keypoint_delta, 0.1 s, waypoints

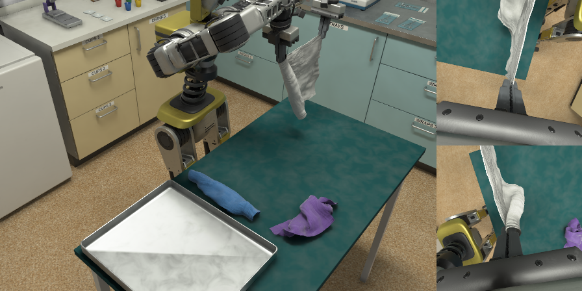R 213 655 1309, 11 99 11, 73 -1 -68, 2. L 392 662 1520, -9 99 -10, -76 -1 65, 2. Base. Camera 1003, 0 62 79, 100 -1 0

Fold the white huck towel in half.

R498506501490500500499500496 L500498504502502512509502506 B500500500
